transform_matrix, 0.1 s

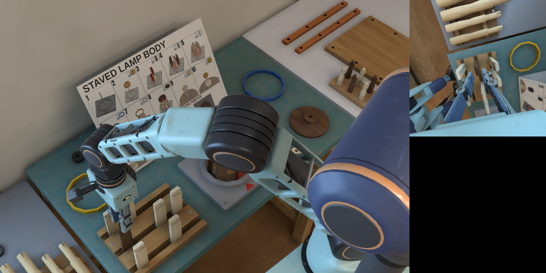R 420 291 956, 0 0 -100, 100 8 0, 24. Base. Camera -162 518 2028, 48 -39 -78, -62 -78 1
matrix: -0.084 0.996 -0.004 0.420 0.996 0.084 0.001 0.291 0.001 -0.004 -1.000 0.956; gripper: 0.024
base: 0.000 0.000 0.000

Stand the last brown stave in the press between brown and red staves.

matrix: -0.063 0.998 -0.001 0.420 0.998 0.063 0.005 0.292 0.006 -0.001 -1.000 0.955
